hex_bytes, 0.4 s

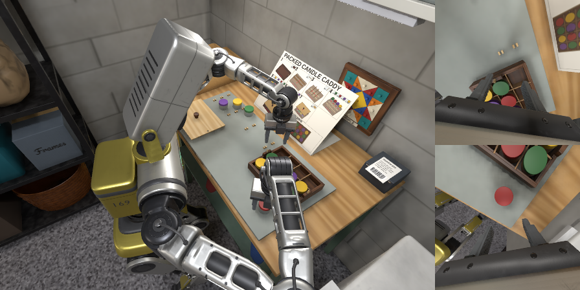R 150 699 363, 0 100 0, 97 0 -23, 62. L 231 705 664, 1 100 0, 99 -1 -12, 61. Base. Camera 818, 0 74 67, 100 1 0

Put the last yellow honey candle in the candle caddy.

8008008008008008006FCCE95578037FF7F9884723800800800
